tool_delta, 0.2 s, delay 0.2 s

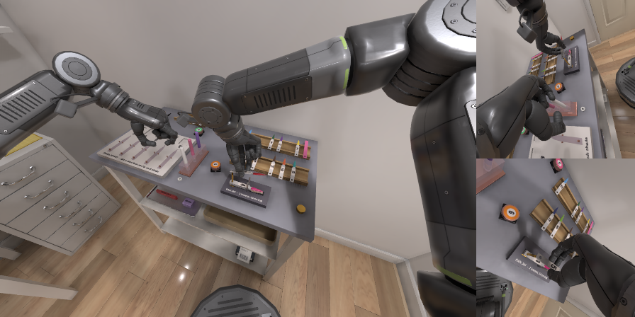R 21 346 298, 17 91 -39, 41 29 86, 11, tips 15 34 124, 24 61 125, 7 60 125, -10 40 63, -21 40 56. L -218 308 355, 6 100 0, -100 6 -8, 13, tips 17 -27 106, 18 -67 107, 7 -43 74, -9 -40 66, -21 -39 59. Base. Head -8 38. Camera 448, 1 71 71, 100 -2 0

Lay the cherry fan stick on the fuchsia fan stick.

R505502507500500499497t500502500i500500499m500499499r500500500l500500500 L500500500500500500501t500500500i499500500m500500500r500500500l500500500 B500500500 E500500
